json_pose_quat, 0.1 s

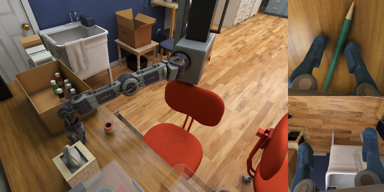R 429 -242 389, 0 0 -100, 0 100 0, 72. L 321 676 16, -13 11 -99, 64 77 0, 26. Base. Camera -154 938 691, 35 -67 -66, -89 -46 0
{"right": {"position": [0.429, -0.242, 0.389], "rotation": [0.000, 0.000, 1.000, 0.000], "gripper": 0.072}, "left": {"position": [0.321, 0.676, 0.016], "rotation": [0.081, -0.339, -0.937, -0.029], "gripper": 0.026}, "base": [0.000, 0.000, 0.000]}

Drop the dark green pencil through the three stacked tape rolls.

{"right": {"position": [0.429, -0.242, 0.390]}, "left": {"position": [0.320, 0.675, 0.013], "rotation": [0.082, -0.338, -0.937, -0.030], "gripper": 0.018}}
